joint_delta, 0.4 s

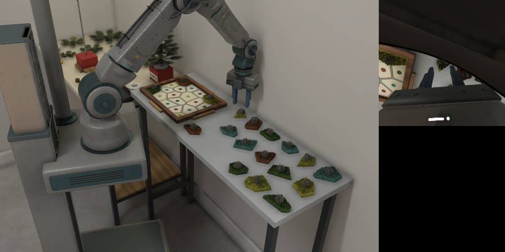R joints -11 40 11 98 -10 42 -20, 567 171 840, 0 0 -100, 73 -69 0, 40. Torso joints 480. Camera 96 -1091 1621, 17 81 -55, 98 -21 -1

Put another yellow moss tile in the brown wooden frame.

R497524495496495480503500
